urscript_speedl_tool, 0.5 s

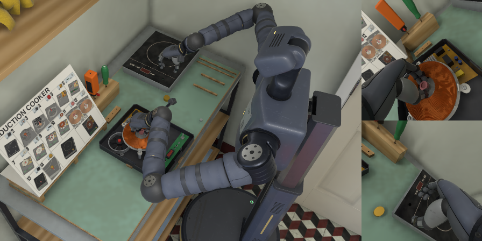R 51 1290 1302, 0 100 0, -91 0 42, 49, tips 15 14 124, 24 79 125, 6 79 125, -10 41 65, -22 40 59. L -52 1350 983, 1 100 0, 84 -1 -54, 17, tips 15 -31 124, 24 -61 125, 6 -63 126, -10 -43 57, -22 -41 52. Base. Camera 2253, 7 79 61, 100 -8 0

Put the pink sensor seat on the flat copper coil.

speedl(in_tool([0.000, 0.000, 0.000, 0.00, 0.00, 0.00]), a=5) # right
rq_move(124) # right
set_thumb([0.000, 0.000, 0.000]) # right
set_index([0.000, 0.000, 0.000]) # right
set_middle([0.000, 0.000, 0.000]) # right
set_ring([0.000, 0.000, 0.000]) # right
set_little([0.000, 0.000, 0.000]) # right
speedl(in_tool([0.001, 0.000, 0.011, 0.00, 0.00, 0.00]), a=5) # left
rq_move(197) # left
set_thumb([-0.002, 0.022, 0.004]) # left
set_index([0.001, -0.012, 0.002]) # left
set_middle([0.001, -0.013, 0.003]) # left
set_ring([0.000, 0.000, 0.000]) # left
set_little([0.000, 0.000, 0.000]) # left
set_base([0.000, 0.000, 0.000])
